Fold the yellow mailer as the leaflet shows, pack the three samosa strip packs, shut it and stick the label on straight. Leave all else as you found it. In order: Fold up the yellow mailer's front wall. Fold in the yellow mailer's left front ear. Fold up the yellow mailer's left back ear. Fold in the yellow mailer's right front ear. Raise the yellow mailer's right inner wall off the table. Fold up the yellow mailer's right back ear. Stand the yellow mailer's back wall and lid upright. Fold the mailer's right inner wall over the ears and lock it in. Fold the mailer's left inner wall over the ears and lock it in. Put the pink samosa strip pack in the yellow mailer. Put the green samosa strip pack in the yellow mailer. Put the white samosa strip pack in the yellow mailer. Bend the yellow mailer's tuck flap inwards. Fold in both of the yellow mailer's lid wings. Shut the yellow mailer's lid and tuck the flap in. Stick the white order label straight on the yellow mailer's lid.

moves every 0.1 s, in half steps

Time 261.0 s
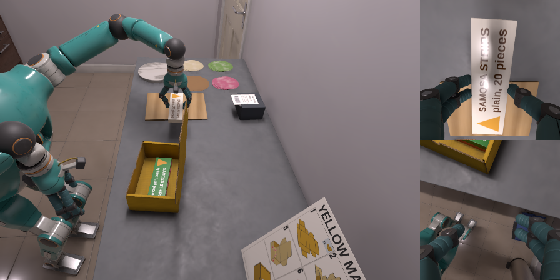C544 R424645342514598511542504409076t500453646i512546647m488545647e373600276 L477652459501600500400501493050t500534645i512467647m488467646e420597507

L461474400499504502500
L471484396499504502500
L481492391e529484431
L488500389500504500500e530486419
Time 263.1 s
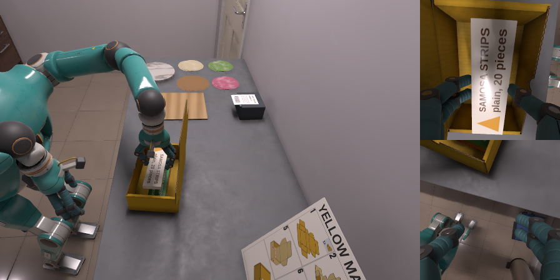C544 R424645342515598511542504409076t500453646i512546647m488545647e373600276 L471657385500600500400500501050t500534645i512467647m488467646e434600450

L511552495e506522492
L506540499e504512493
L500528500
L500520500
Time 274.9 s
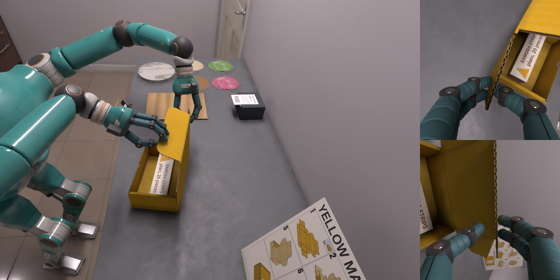C544 R476621376588548498548412499019t500483645i512519647m488519647e407593305 L494639424514589457408496461000t500509645i512497644m488491646e427599495

R446460495502502518500i500510499m500508500 L494498501501498496500
R452470482504504522500t500496500i500502500m500501500 L496498499501500496500
R469496453509508533500i500498500 L498500499499500497500
R486522423516512542500 L500500500
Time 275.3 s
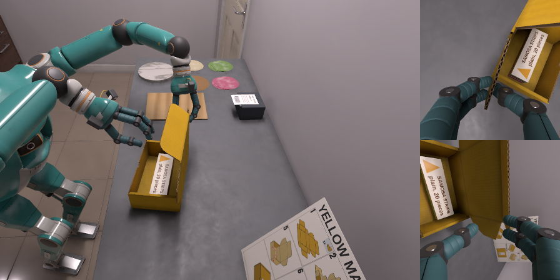C544 R465616369575566498566425492036t500474645i512527646m488526647e401589301 L493639425517589457408499460000t500508645i512497645m488491646e426598497

R494536407519514547500i500498500e461518447
R497542407521514548500
R506540412522514546500
R520538420526512541500
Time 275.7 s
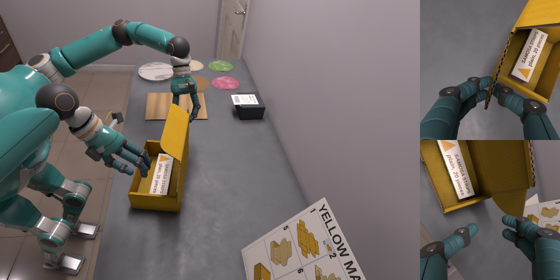C544 R465625349548588504585455474035t500474645i512526646m488526647e394594291 L493639425517589457408499460000t500509645i512497645m488491646e426599497

R542532434530510534500
R561530445533508529500 Lt500479489i500515492m500518491
R571528451535508523500
R574528453536508522500
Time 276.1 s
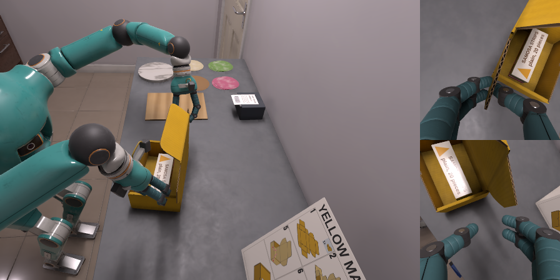C544 R478632338529592526590483460035t500474645i512526646m488526647e398601290 L493639425517589457408499460000t500509645i512497645m488491646e426598497

R570526460533506519500
R562524472529506517500
R542520499519506511500
R518516527
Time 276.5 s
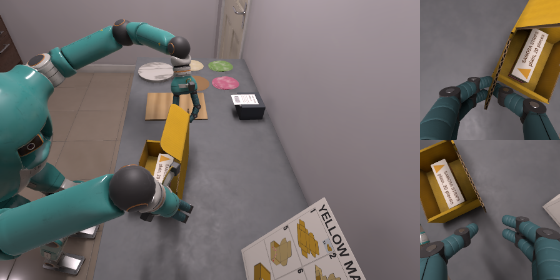C544 R489636334519589542590501456035t500474645i512526646m488526647e407607298 L493639425517589457408499460000t500509645i512497645m488491646e426598497

R506510542e506496509
R502510547500500500500
R501510542
R501510532
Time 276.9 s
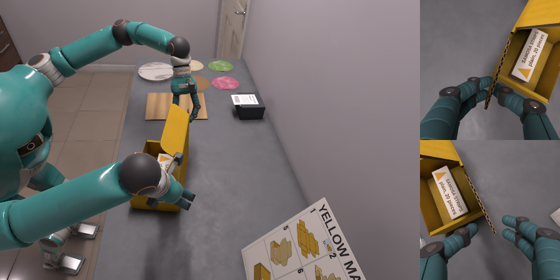C544 R489639344519589542590501456035t500474645i512526646m488526647e409606300 L493639425517589457408499460000t500509645i512497645m488491646e426598497

R499504519
hold
R500500500
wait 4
L500498500
hold
hold
Rt500505500i500496500m500495500
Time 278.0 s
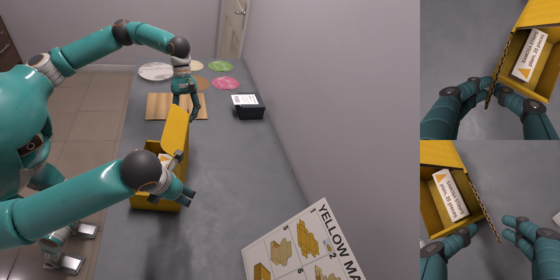C544 R490639346519589542590501456035t500474645i512526646m488526647e409607301 L493639425517589457408499460000t500509645i512497645m488491646e426598497

hold
Ri500496500m500495500
Rt500505500i500496500m500495500
Ri500496500m500495500
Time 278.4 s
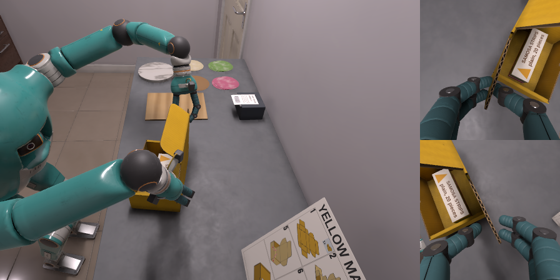C544 R490639346519589542590501456023t500480645i512521646m488520647e409607301 L493639425517589457408499460000t500509645i512497645m488491646e426598497

Rt500504500i500496500m500495500
Rt500504500i500496500m500495500
Rt500504500i500496500m500495500
Rt500504500i500496500m500495500
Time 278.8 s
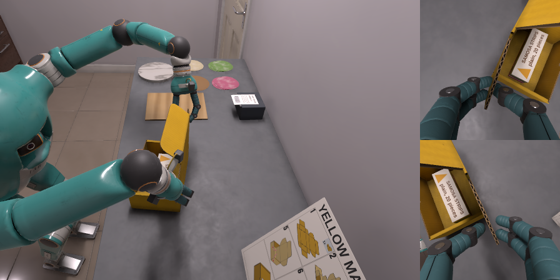C544 R490639346519589542590501456015t500484645i512517646m488515647e409607301 L493639425517589457408499460000t500509645i512497645m488491646e426598497

Rt500504500i500496500m500500499
Rt500504500i500496500
Rt500504500i500496500
Rt500504500i500496500m500501500
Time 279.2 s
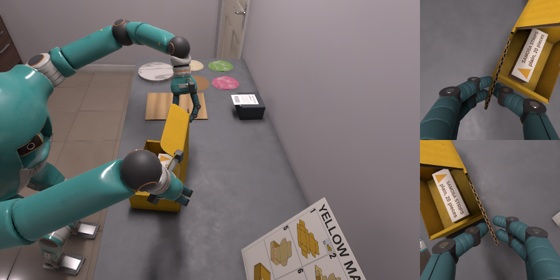C544 R490639346519589542590501456007t500490645i512512646m488515646e409607301 L493639425517589457408499460000t500509645i512497645m488491646e426598497

Rt500504500i500496500
Rt500504500i500496500
Ri500496500m500501500
Rt500499500i500496500
Rt500504498i500497499m500496499
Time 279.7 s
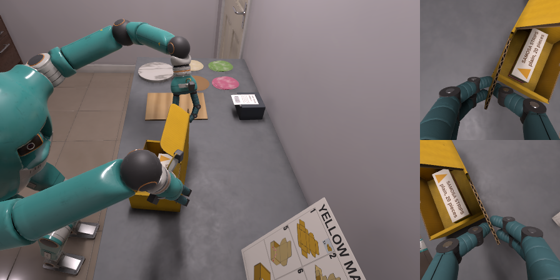C544 R490639346519589542590501456003t500493646i512508647m488517646e409607301 L493639425517589457408499460000t500509645i512497645m488491646e426598497

Rt500513493i500491495m500489496
Rt500522488i500485492m500483494
R497500501501504498500t500522487i500484491m500483493 L496498499498496499500
R493498500501512498500 L491498499498488499500
R486498503502522497500i500484491 L485498497497478498500
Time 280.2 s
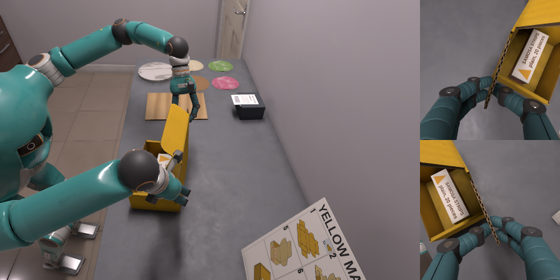C544 R489639346522588541588501452000t500495644i512506646m488514646e408607299 L493639425520588457410499456000t500509645i512497645m488491646e425598499

R477500506506532494500 L480500494494470494500
R471500512507538493500 L475500491493466493500
R472498517508540491500 L472498484490462493500
R474500521509540489500 L473500482491460492500
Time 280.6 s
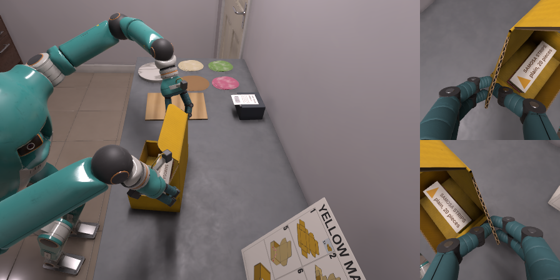C544 R484639348537585537572499430000t500496644i512507646m488514645e399606290 L488639423535585460424500435000t500508645i512496645m488492646e421595504

R476500525509540489500t500519489i500482491 L474500478491460492500t500480490i500517491m500518491
R478498529508540491500 L476500474491460492500
R482498531507542490500i500480490e489480498 L479500474494460491500i500519489m500516492e497472479
R486500532505540489500 L483502472497460491500e505470467
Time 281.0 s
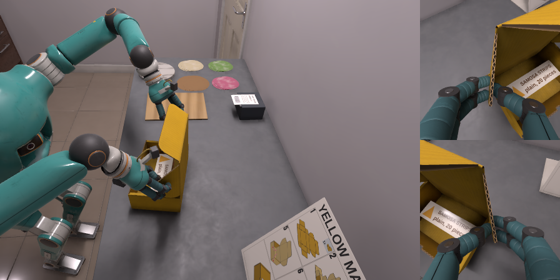C544 R479640353553581527546499411000t500496644i512509647m488512645e394603287 L484639419551580469447500415000t500508645i512494646m488494645e419590503

R488498533505540489500i500478489m500487495 L484502470497460491500e511474459
R491500532504540491500 L487504472497462491500t500481489i500521488m500513494e512478453
R491502532504540491500i500477488m500489496 L488506475498462492500
R491502532503538488500 L485508476497466491500
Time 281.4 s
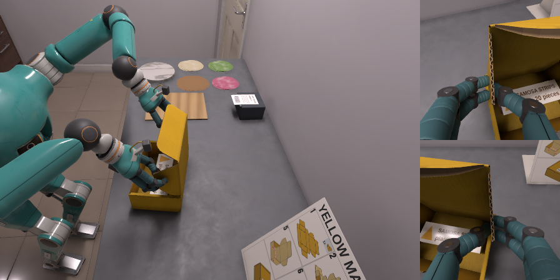C544 R477641358564576510516500401000t500496644i512510647m488510644e398600291 L481640414563576484475500403000t500508645i512493646m488495644e421585494

R487508527504532486500 L481514478493474488500
R478518522507516483500 L475526483491486484500i500523487m500511495
R471530512512496479500 L467538492487502479500
R466542504514482476500i500475487m500491497 L465548498484516480500
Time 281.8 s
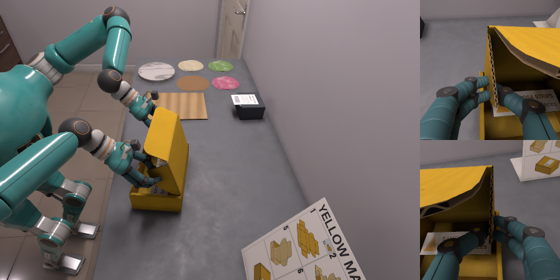C544 R472645362574567505503505400000t500495644i512510647m488510644e399602290 L476644411574566487487495401000t500508645i512493645m488495644e423586491

R471552500514474476500 L467556502485524483500
R476550501511474481500 L473554504488524485500t500480488i500520490m500510495
R484542502506480487500t500521487i500479490m500493496 L481546499495520489500t500479488i500521490m500510496e504534527
R492528502502488494500 L489532498499514494500e503520514
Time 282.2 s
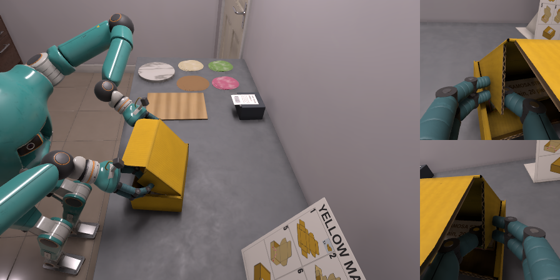C544 R467653361581555521518511402000t500494645i512509645m488509645e389611281 L471652412579555471473488404000t500509645i512494644m488495645e423595500

R498514503 L493520496500508500500i500520491e502510504
R501506506i500477490m500493497
R501504506499496502500 Li500522490
R502502504
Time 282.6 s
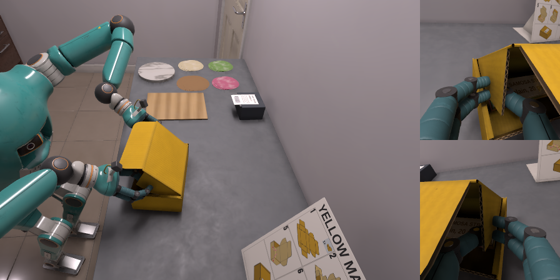C544 R466655361582553523520511403000t500495645i512510645m488509644e389612280 L470654413579552469470488405000t500509645i512493644m488495645e423596501

Li500520490
hold
Rt500514493i500486495m500496499 Li500521490m500510495
Rt500502499i500497500m500499500
R502500504t500499500i500501500m500501500
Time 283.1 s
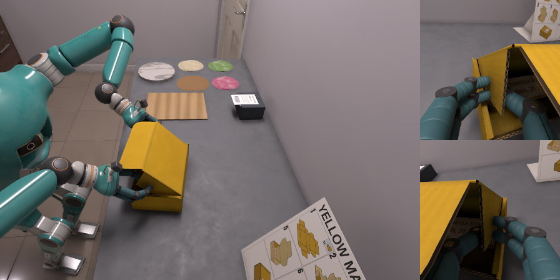C544 R466655361581553524521512403000t500494645i512510645m488509645e388612280 L470654413579552469470488405000t500509645i512493644m488495645e423596501

R503498502t500498500i500502500m500503500
R497498501499498504500t500497499i500502499m500504499
R481498499501500510500t500491499i500505499m500507500
R462498496499500519500t500482500i500515500m500516502e483478496
